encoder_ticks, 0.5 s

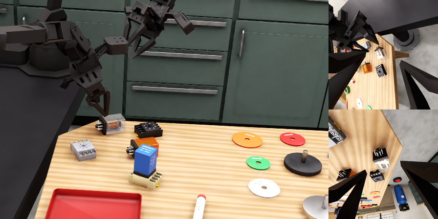R joints 72 30 75 -20 58 54, 289 38 73, 37 21 -90, -43 90 3, 66. L joints 30 12 90 39 87 4, 336 161 166, -40 -50 -77, 21 76 -61, 66. Camera 470 -1081 640, -3 89 -45, 100 7 7
2865,2385,2898,1822,2711,2666,66,2390,2181,3069,2497,3034,2095,66

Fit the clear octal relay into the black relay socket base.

2863,2394,2898,1822,2701,2651,56,2389,2181,3069,2498,3034,2094,66
